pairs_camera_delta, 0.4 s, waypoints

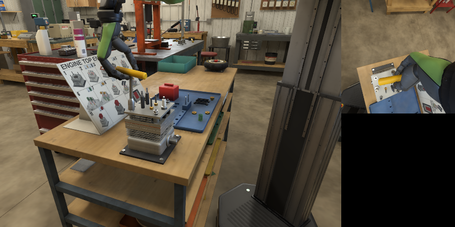R -119 -120 614, 56 64 53, -75 66 0, 20, tips 12 28 125, 20 62 126, 4 64 127, -12 69 123. Base. Camera 1240, -1 -91 -42

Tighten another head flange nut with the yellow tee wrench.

position x=+0 y=-2 z=+1 rotation rx=+0.0 ry=+0.1 rz=+0.3 grip=+9 thumb thumb_x=+2 thumb_y=-4 thumb_z=+0 index index_x=+0 index_y=+5 index_z=+0 middle middle_x=+1 middle_y=+4 middle_z=-2 ring ring_x=+0 ring_y=+3 ring_z=-1 | base forward=+0 left=+0 turn_left=+0.0
